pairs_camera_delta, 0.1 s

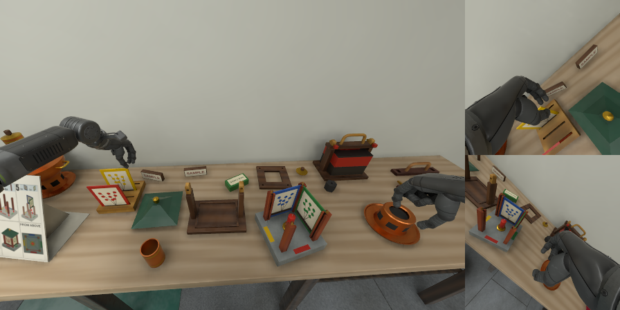R 411 134 409, 1 80 60, -23 -58 78, 25, tips 15 19 124, 15 75 125, 6 43 74, -10 40 66, -21 39 59. L -416 31 706, 0 83 56, -8 56 -83, 15, tips 15 -32 125, 24 -62 125, 7 -62 126, -10 -40 66, -21 -39 59. Base. Camera 659, 0 -80 -61

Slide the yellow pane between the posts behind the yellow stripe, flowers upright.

R: position x=+0 y=+0 z=+0 rotation rx=+0.0 ry=+0.0 rz=+0.0 thumb thumb_x=+0 thumb_y=+0 thumb_z=+0 index index_x=+0 index_y=+0 index_z=+0 middle middle_x=+0 middle_y=+0 middle_z=+0 ring ring_x=+0 ring_y=+0 ring_z=+0 little little_x=+0 little_y=+1 little_z=-1 | L: position x=-57 y=-1 z=+18 rotation rx=+0.0 ry=-4.4 rz=-3.4 grip=+1 thumb thumb_x=+0 thumb_y=+0 thumb_z=+0 index index_x=+0 index_y=+0 index_z=+0 middle middle_x=+0 middle_y=+0 middle_z=+0 ring ring_x=+0 ring_y=+0 ring_z=-1 little little_x=+0 little_y=+0 little_z=+0 | base forward=+0 left=+0 turn_left=+0.0
